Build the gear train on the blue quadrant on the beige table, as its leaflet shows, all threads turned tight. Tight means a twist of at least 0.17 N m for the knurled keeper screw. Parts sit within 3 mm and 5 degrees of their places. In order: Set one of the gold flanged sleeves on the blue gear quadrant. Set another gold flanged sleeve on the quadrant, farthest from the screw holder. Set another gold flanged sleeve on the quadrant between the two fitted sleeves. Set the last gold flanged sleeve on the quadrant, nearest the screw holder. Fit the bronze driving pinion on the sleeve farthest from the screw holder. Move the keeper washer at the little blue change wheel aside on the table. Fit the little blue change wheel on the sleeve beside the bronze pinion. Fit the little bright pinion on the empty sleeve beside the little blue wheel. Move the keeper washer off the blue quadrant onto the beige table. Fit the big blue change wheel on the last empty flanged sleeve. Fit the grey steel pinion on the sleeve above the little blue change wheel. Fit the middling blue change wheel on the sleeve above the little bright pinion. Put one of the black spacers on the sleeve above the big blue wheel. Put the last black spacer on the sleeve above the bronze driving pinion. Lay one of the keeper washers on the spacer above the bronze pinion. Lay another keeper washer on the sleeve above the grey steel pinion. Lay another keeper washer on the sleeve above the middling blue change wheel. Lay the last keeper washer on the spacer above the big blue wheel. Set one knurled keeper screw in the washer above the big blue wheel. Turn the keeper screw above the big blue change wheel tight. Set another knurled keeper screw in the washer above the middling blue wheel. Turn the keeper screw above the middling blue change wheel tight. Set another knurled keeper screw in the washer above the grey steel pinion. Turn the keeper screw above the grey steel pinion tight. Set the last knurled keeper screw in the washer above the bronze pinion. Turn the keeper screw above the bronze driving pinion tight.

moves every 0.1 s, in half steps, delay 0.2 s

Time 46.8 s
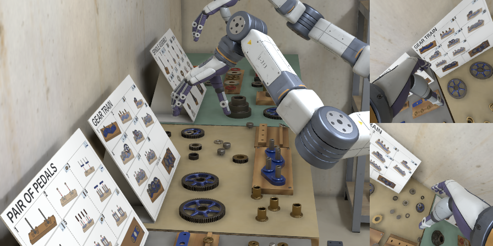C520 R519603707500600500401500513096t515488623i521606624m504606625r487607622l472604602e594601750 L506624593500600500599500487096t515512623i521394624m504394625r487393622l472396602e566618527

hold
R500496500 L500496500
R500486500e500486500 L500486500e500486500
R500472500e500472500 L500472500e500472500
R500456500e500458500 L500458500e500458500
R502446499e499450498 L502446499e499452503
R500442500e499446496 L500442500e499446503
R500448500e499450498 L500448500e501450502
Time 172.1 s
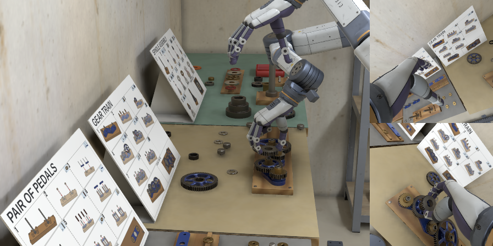C520 R553669641500600500401500483042t515518624i524575625m506575625r490543556l478542551e571617728 L538588574500600500599500487096t515512623i521394624m504394625r487393622l472396602e598588512

R500522500e502508499
R500518500e502508499
hold
hold
hold
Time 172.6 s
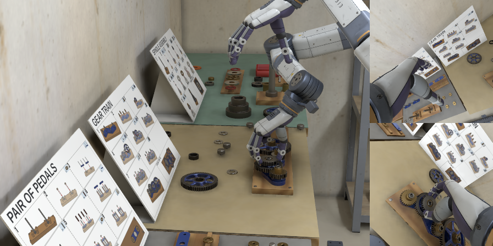C520 R553676641500600500401500483042t515518624i524575625m506575625r490543556l478542551e572620728 L538588574500600500599500487096t515512623i521394624m504394625r487393622l472396602e598588513

R500500500t501511498i499495499m500495499
Rt500499500i500499500m500499500
R500498500t500498500i500502500m500502500
Rt500496500i500504500m500504500
Rt500491500i500511500m500511500r500499502l500499501
Rt500482500i500518500m500517500r500500504l501498505
Rt500486500i500514500r500499504l500499503
Rt500493500l501498503
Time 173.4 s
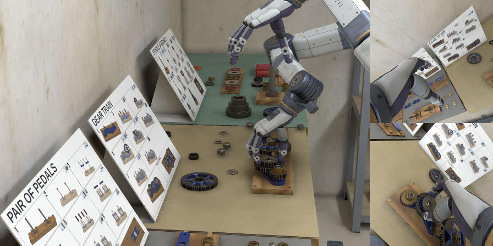C520 R553676641500600500401500483053t515512624i524580625m506581625r490543556l478542551e572620728 L538588574500600500599500487096t515512623i521394624m504394625r487393622l472396602e598588513

Rr500497504l501498503
Rr500498504
Rr500498503
Rr500500502l500500501
R500492500r500500502
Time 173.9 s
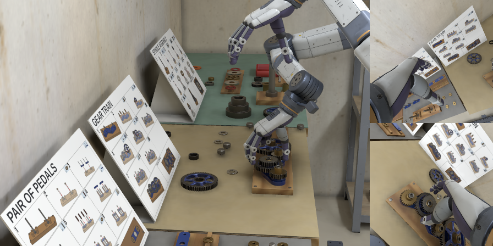C520 R553676641500600500401500483080t515499625i524594625m506594625r490540563l479538557e572620728 L538588574500600500599500487096t515512623i521394624m504394625r487393622l472396602e598588513

R500480500l500501501
R491468499
R473466497l500501501
R444470493500498500500
R415478489500496500500e491472493
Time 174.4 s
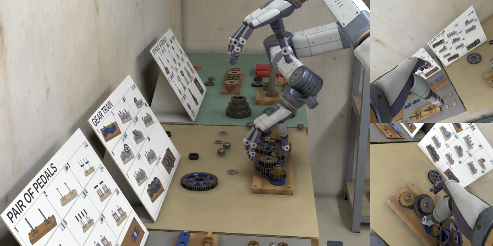C520 R552671641500600500401500483080t515499625i524594625m506594625r490540566l479539559e572619728 L538588574500600500599500487096t515512623i521394624m504394625r487393622l472396602e598588513

R393484489500494500500e489472489
R386490487500494500500e489478481
R386496487500494500500e489486476
R386498487498496501500e488488468
R386506487499496503500
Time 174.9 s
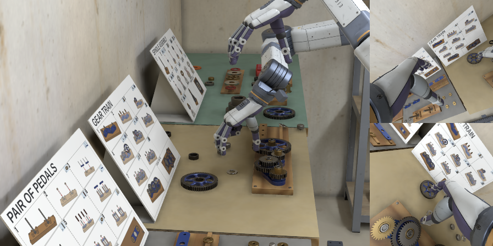C520 R529667638500600501402501479080t515499625i524594625m506594625r490540566l478539559e569613726 L538588574500600500599500487096t515512623i521394624m504394625r487393622l472396602e598588512

R391518488499496503500
R408536489500494500500
R435550492
R462550495
R484540497
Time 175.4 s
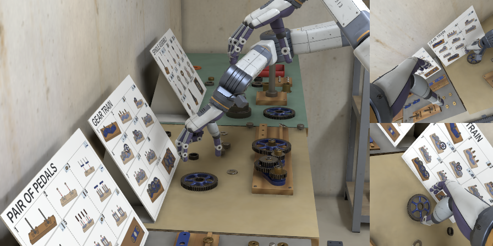C520 R504671636501600500403501475080t515499625i524594625m506594625r490540566l478539559e567613716 L538588574500600500599500487096t515512623i521394624m504394625r487393622l472396602e598588513

R496524500
R502512499
R500506500
R500502500
hold
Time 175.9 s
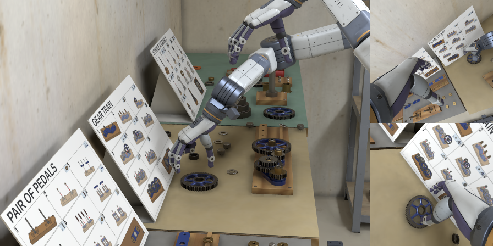C520 R501678635500600500403501475080t515499625i524594625m506594625r490540566l478539559e567617712 L538588574500600500599500487096t515512623i521394624m504394625r487393622l472396602e598588513

hold
hold
R500514500
R498530501500498500500e503508497
R501544502
R498544501
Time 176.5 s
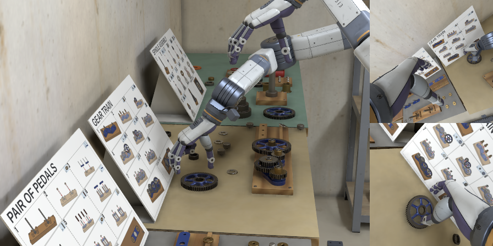C520 R501680635500600500403501475080t515499625i524594625m506594625r490540566l478539559e567618712 L538588574500600500599500487096t515512623i521394624m504394625r487393622l472396602e598588513

R500538500
R500524500
R501514502
hold
hold
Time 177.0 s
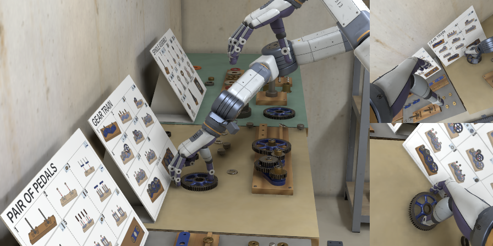C520 R501688635501600500403501474080t515499625i524594625m506594625r490540566l478539559e568622710 L538588574500600500599500487096t515512623i521394624m504394625r487393622l472396602e598588513

hold
Rt500510500i500488500m500488500
hold
Rt500510500i500490500m500489500
Rt500501500i499499500m500499500
Rt500511500i499495500m500495499r500501498l501500498
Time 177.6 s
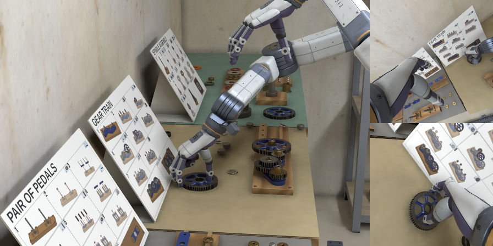C520 R500689635500600500403500474065t515506625i524586625m506586625r490540566l478539559e569622710 L538588574500600500599500487096t515512623i521394624m504394625r487393622l472396602e598588513

Rt501522498i499490499m500490498r500500497
R500490500t501525497i499488499m500488497r500500497l501500497
R500474500t501527497i499485499m500486498r500500497
R510450503m500485498r500500497l500500498
R527424509r500500497l500500498e495462538
R555416520500502500500r500500497l500500498e498458556
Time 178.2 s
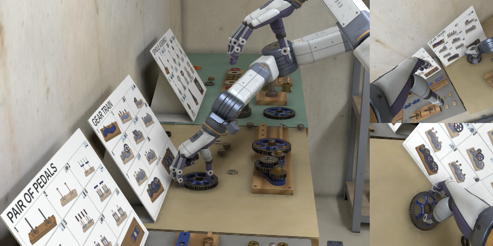C520 R500688635501600500403501474061t515508625i524584625m506585625r490540562l479539556e568621711 L538588574500600500599500487096t515512623i521394624m504394625r487393622l472396602e598588513

R580428532500504500500e505464571
R602450539500506500500m499486497r500501498l500501498e513480574
R610464542500506500500e518488572
R614474541e521492567
R612478541501504497500t502527496r499501499l500501499e522496558
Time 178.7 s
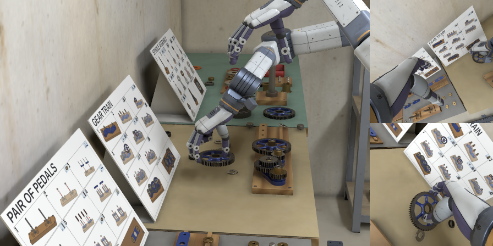C520 R515672641499600500403499476061t515507625i524584626m506584626r490540559l479540553e569614724 L538588574500600500599500487096t515512623i521394624m504394625r487393622l472396602e598588512

R614480543501506497500e522498554
R614478543501506497500e523498549
R605480540501504497500r500501499l500501499e520496542
R589484533501504497500e516498530
R567488526e512500521
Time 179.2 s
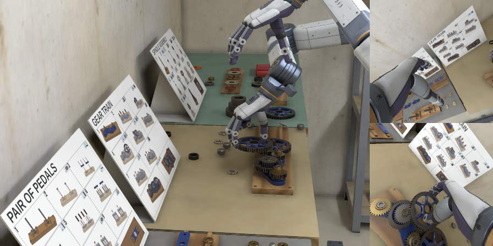C520 R542666651499600500402499481061t515507625i524583626m506584625r490541557l478541552e575613739 L538588574500600500599500487096t515512623i521394624m504394625r487393622l472396602e598588512

R542492516e507498514
R522494509e503498503
Re500498500
R504498500500502500500
R502498499
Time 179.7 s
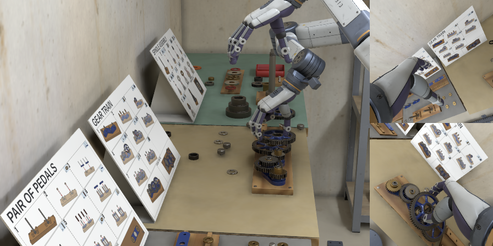C520 R557664656500600500402500483061t515507625i524583626m506584625r490542556l478542551e578613744 L538588574500600500599500487096t515512623i521394624m504394625r487393622l472396602e598588512

R502498499499500498500
hold
hold
R500510500
R500522500
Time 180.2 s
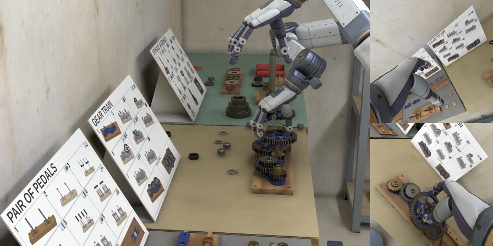C520 R558664656500600500401500483061t515507625i524583626m506584625r490542556l478542551e578614745 L538588574500600500599500487096t515512623i521394624m504394625r487393622l472396602e598588512

R501536502t500527497r500501499
R501538502
R501536502e506516498
R502530499e503512497
R500522500e501506497
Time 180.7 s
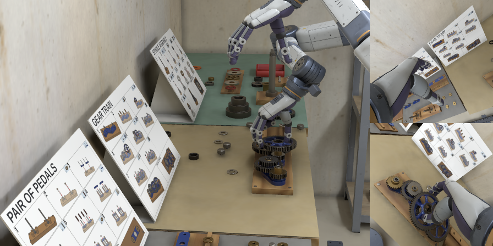C520 R557670657500600500401500483061t515507625i524583626m506584625r490543556l478542551e579617745 L538588574500600500599500487096t515512623i521394624m504394625r487393622l472396602e598588512

R502516499
hold
hold
R500498500
hold
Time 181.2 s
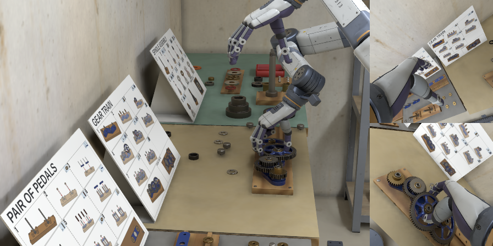C520 R558676657500600500401500483061t514507625i524583626m506584625r490543556l478542551e580620744 L538588574500600500599500487096t515512623i521394624m504394625r487393622l472396602e598588512

hold
R500500500t501514500i499493500m500493499
Rt501500500i500499500m500499500
R500498500t500498500i500502500m500502500
Rt500497500i500504500m500504500
Rt500494500i500509500m500509500r500499502l500499501
Rr500498506l501498505
Rt501498500m500504500r500499504l500499503
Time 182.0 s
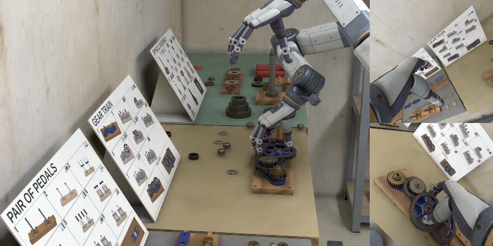C520 R557676657500600500401500483069t514503625i524587626m506587626r490543556l478542551e580620744 L538588574500600500599500487096t515512623i521394624m504394625r487393622l472396602e598588512

Rl501499505
Rt500502500r500499505l500500503
Rt500501500r500499505l500500502
R500492500r500499504l500500502
R500478500r500500502
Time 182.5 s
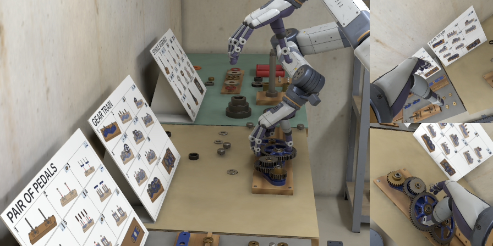C520 R557676657500600500401500483078t515500625i524593626m506593626r490540563l478540557e580620744 L538588574500600500599500487096t515512623i521394624m504394625r487393622l472396602e598588512

R490468508
R477468524l501499501
R451474546
R431486566e532468556
R414494579e537466559
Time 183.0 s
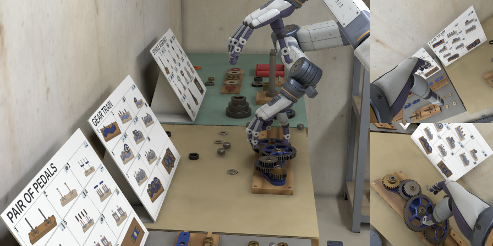C520 R555670659500600500401500483078t515500625i524593626m506593626r490540566l479540559e580617746 L538588574500600500599500487096t515512623i521394624m504394625r487393622l472396602e598588512

R410500585e537468554
R410502585
R409504583
R409504583
R409504583
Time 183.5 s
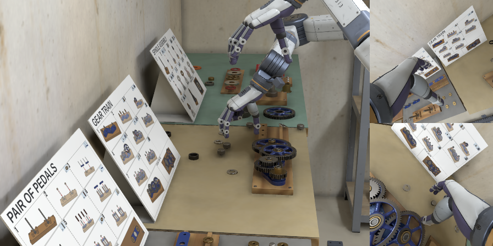C520 R534669679501600500401501483078t515500625i524593626m506593626r490540566l479539559e588609759 L538588574500600500599500487096t515512623i521394624m504394625r487393622l472396602e598588512

R409504583e512484515
R409504583
R411504582
R411504582
R411502582
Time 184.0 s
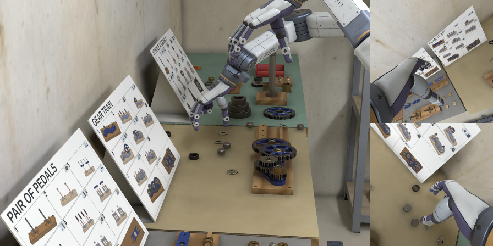C520 R512670699501600500401501483078t515500625i524593626m506593626r490540566l479539559e592606764 L538588574500600500599500487096t515512623i521394624m504394625r487393622l472396602e598588512

R411504582
R411506582e472502472
R412512580e467504463
R419516575
R432524564
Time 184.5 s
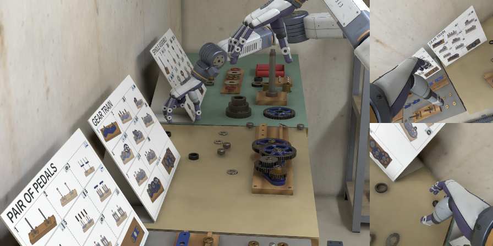C520 R490672720501600500401501483078t515500625i524593626m506593626r490540566l479539559e588606760 L538588574500600500599500487096t515512623i521394624m504394625r487393622l472396602e598588512

R451528546
R475528524
R491520510
R497512503
hold
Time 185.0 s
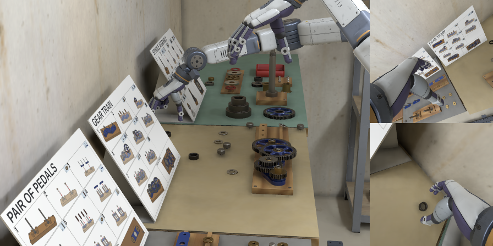C520 R478677732501600500401501483078t515500625i524593626m506593626r490540566l479539559e581611750 L538588574500600500599500487096t515512623i521394624m504394625r487393622l472396602e598588513

hold
hold
R501514502t500505500i500495500m500494500
R501530504t500511500i500489500m500488500
R501544502t500511500i500489500m500488500
R499544503t500510500i500489500m500489500
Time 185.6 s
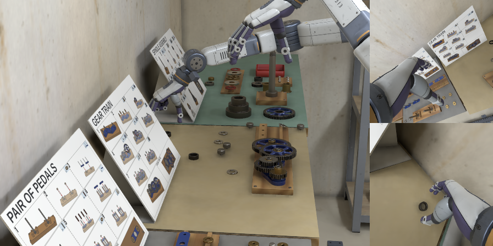C520 R478679732500600500401500483075t515501625i524592626m506592626r490540566l479539559e580612749 L538588574500600500599500487096t515512623i521394624m504394625r487393622l472396602e598588513

R500538500t500508500i500495500m500495500
R502528499t500503500i500495500m500496500
R500512500t500503500
Ri499497499m500497499
R500500500t500509499i499495499m500495499r500500498l500500498
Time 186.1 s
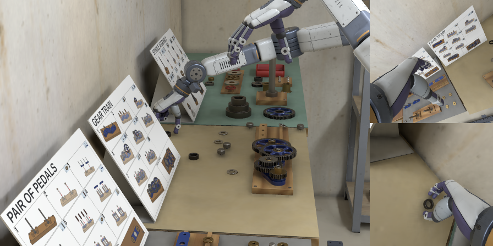C520 R478688732500600500401500483046t515516625i524578626m506577626r490540566l479539559e580618745 L538588574500600500599500487096t515512623i521394624m504394625r487393622l472396602e598588513

Rt500501500i500501500m500501500r499500500l500500501
Rr500500501l500500501
Rt500509500i500490500m500490500r500500501
Rt500504500i500498500m500497500
Rt500510498i500496499m500495499r500501498l500500498
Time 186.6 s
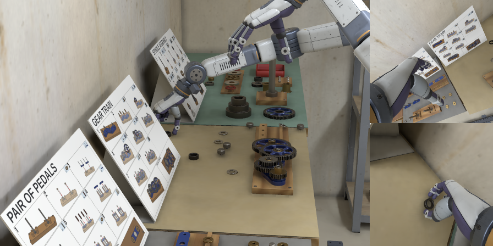C520 R478689732500600500401500483041t515519624i524575625m506575625r490540566l479539560e580618745 L538588574500600500599500487096t515512623i521394624m504394625r487393622l472396602e598588513

Rt500500499i500495500m500499500r500501500l501500500
Rt500498500i500496500m501500500
Rt500499500i500501500r500500501l500500501
Rt501508499i500501500m500497499r500500499l500500499
Rt501514497i499496499m499494498r500500497l500500497
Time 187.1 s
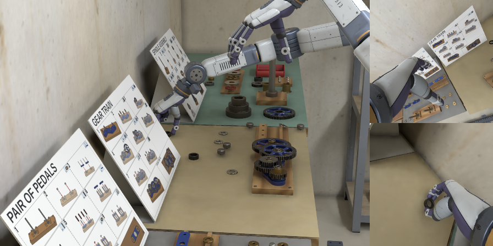C520 R478689732500600500401500483028t515524624i524567625m506569625r490541566l479539559e580618745 L538588574500600500599500487096t515512623i521394624m504394625r487393622l472396602e598588513

R500492500t501511498
R500480500t500507499i499496499r500500497l501500497
R503466497t500508498i500495499m500494498r500500497
R512458491t500509498r500500497l501501498
R534460477500502500500t500511497i500495499m500493498r500500497l500500498e524462547
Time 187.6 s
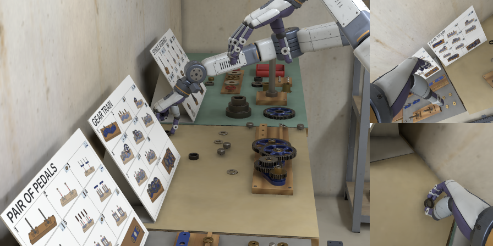C520 R478687732500600500401500483025t516527624i523568625m506569625r490541563l479539556e580617746 L538588574500600500599500487096t515512623i521394624m504394625r487393622l472396602e598588513

R562464460t500512497i499495499l500500498
R582470446500502500500t500513497i499494499m500492498r500501497l500500498
R593474440500504500500t501514496i499493498l500501498
R594480437t501516496m500491497
R593480435499504498500r499501498l500501499
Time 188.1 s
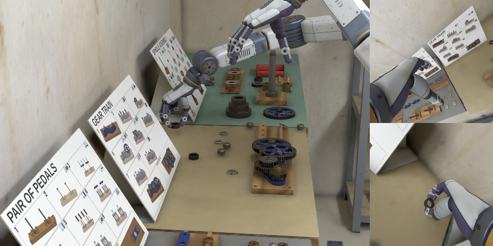C520 R488678725500600501401500484025t515528624i524567625m506568625r490541559l479540553e587609758 L538588574500600500599500487096t515512623i521394624m504394625r487393622l472396602e598588512

R593482435l500501499e530490529
R595482434499502498500r500501499e526492524
R595482434500502500500e522494519
R593482435500504500500e515500511
R593482435499504498500e508502505
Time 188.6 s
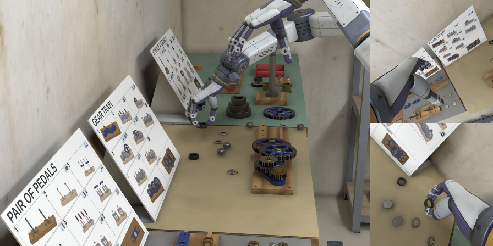C520 R511673710500600501401500487024t515528624i524566625m506568625r490542556l478541551e596606767 L538588574500600500599500487096t515512623i521394624m504394625r487393622l472396602e598588512

R593484435e503502501
R595482434499502498500
R593482435
R591482436499504498500
R590482438e474506476
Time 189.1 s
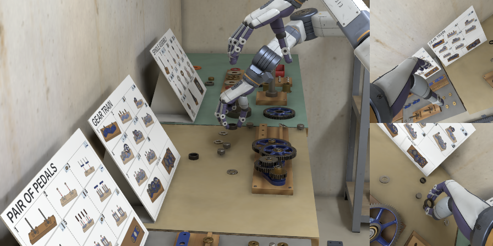C520 R534669694500600500401500490024t515528624i524566625m506568625r490542556l478541551e598607769 L538588574500600500599500487096t515512623i521394624m504394625r487393622l472396602e598588512

R583484443500504500500
R572486452
R551490464
R532494477
R518498487
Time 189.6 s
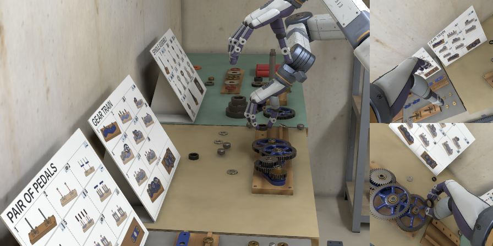C520 R555665679499600500400499493024t515528624i524566625m506568625r490542556l478541551e593609764 L538588574500600500599500487096t515512623i521394624m504394625r487393622l472396602e598588513

R509500495
R504500499499500498500
hold
hold
hold
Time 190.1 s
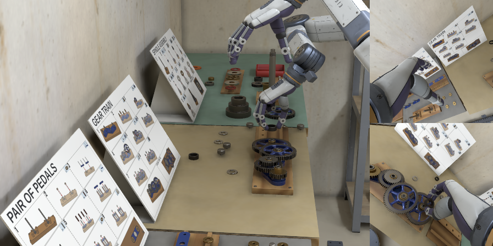C520 R559664676500600500400500493024t515528624i524566625m506568625r490542556l478541551e591610761 L538588574500600500599500487096t515512623i521394624m504394625r487393622l472396602e598588513

R500512500
R503526501
R503538501
R501542502e505518496
R500540500e503516497
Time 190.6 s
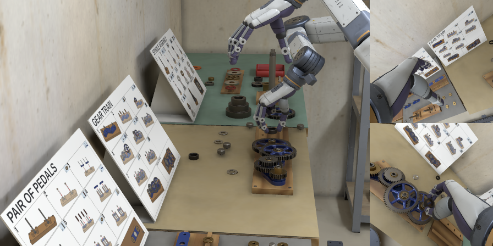C520 R560667676500600500400500493024t515528624i524566625m506568625r490542556l478541551e591612761 L538588574500600500599500487096t515512623i521394624m504394625r487393622l472396602e598588513

R500534500e503514497
R502524499
R500518500
hold
hold
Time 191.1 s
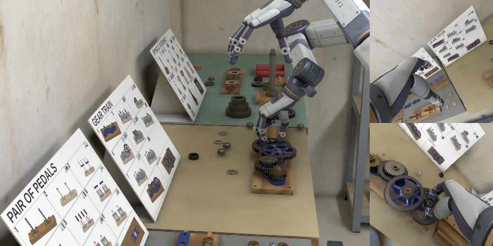C520 R560675676500600500400500493024t515528624i524566625m506568625r490542556l478541551e592616761 L538588574500600500599500487096t515512623i521394624m504394625r487393622l472396602e598588512

hold
Rt501508498i499497499m500495499
Rt499500500i500499500m500499500
Rt500498500i500502500m500502500
Rt500496500i500504500m500504500
Rt500492500i500509500m500508500r500499502l500499501
Ri500507500m500506500r500497503l501497503
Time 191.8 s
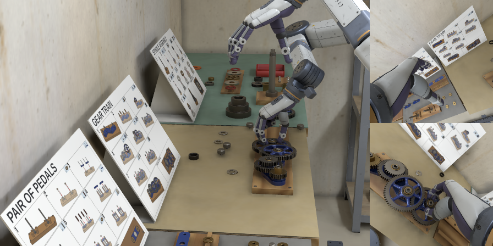C520 R560676676500600500400500493028t515525624i524568625m506570625r490542556l478541551e592616761 L538588574500600500599500487096t515512623i521394624m504394625r487393622l472396602e598588512

Rm500503500r500499506l500498505
Rr500499504
R500498500r500500503l500500502
Rr500500502l501500502
R500490500r500500502
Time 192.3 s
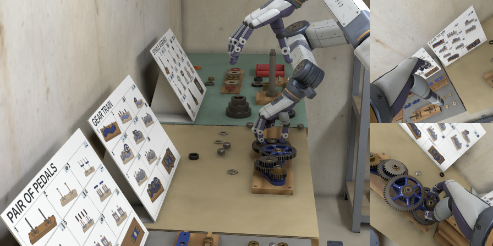C520 R560676676500600500400500493043t514518624i524576625m506576625r490540562l478539556e592616761 L538588574500600500599500487096t515512623i521394624m504394625r487393622l472396602e598588512

R500480500r500500502l500500502
R494470500500498500500r500500502l500500502
R482468503500494500500
R463472503500486500500
R438478506500476500500l500500501
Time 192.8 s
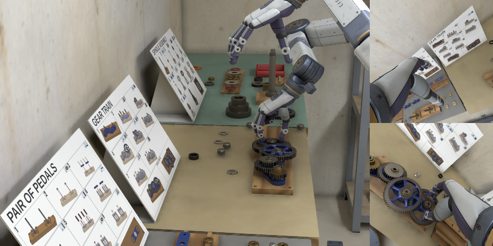C520 R559672676500600500400500492043t514518624i524576625m506576625r491540565l479539559e592615761 L538588574500600500599500487096t515512623i521394624m504394625r487393622l472396602e598588512

R417484507500468500500e502460510
R405490510500464500500
R401494509500462500500
R399496510500462500500
R399496510499462503500
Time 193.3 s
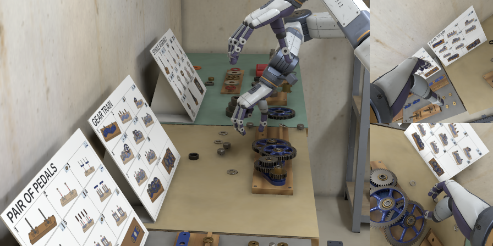C520 R542667678501600501405501469043t515518624i524576625m506576625r491540565l478539560e592607764 L538588574500600500599500487096t515512623i521394624m504394625r487393622l472396602e598588512

R403496509499462503500e474476478
R401498509498460501500
R400498507500460500500
R409508508500464500500
R419520507501468502500
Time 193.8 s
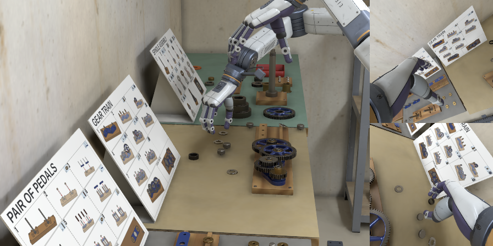C520 R517667680501600500420500440043t515518624i524576625m506576625r491540565l478539560e587601760 L538588574500600500599500487096t515512623i521394624m504394625r487393622l472396602e598588513

R438538506501474502500
R459550505501482502500
R478548504
R490538502
R496520500
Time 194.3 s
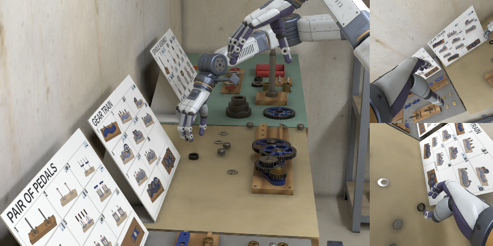C520 R501674682500600500435500424043t515518624i524576625m506576625r491540565l478539560e580607749 L538588574500600500599500487096t515512623i521394624m504394625r487393622l472396602e598588513

R500510500500498500500
hold
hold
hold
R501516502
